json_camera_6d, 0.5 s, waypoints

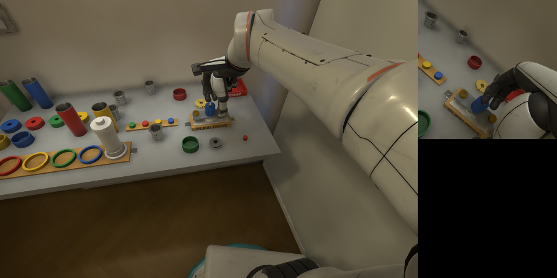R 23 -114 649, 0 66 75, -32 -72 62, 65, tips 21 23 177, 34 110 178, 9 110 178, -14 57 93, -31 55 85. Base. Camera 556, 0 -67 -74
{"arm": {"position": [0.023, -0.114, 0.649], "rotation": [-0.949, 0.236, -0.211, -0.316, -0.717, 0.621], "gripper": 0.065, "thumb": [0.021, 0.023, 0.177], "index": [0.034, 0.110, 0.178], "middle": [0.009, 0.110, 0.178], "ring": [-0.014, 0.057, 0.093], "little": [-0.031, 0.055, 0.085]}, "base": [0.000, 0.000, 0.000]}

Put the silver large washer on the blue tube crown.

{"arm": {"position": [0.033, -0.023, 0.680], "rotation": [-0.948, 0.236, -0.212, -0.317, -0.709, 0.630], "gripper": 0.065, "thumb": [0.021, 0.023, 0.177], "index": [0.034, 0.110, 0.178], "middle": [0.009, 0.110, 0.178], "ring": [-0.014, 0.057, 0.094], "little": [-0.030, 0.056, 0.084]}, "base": [0.000, 0.000, 0.000]}
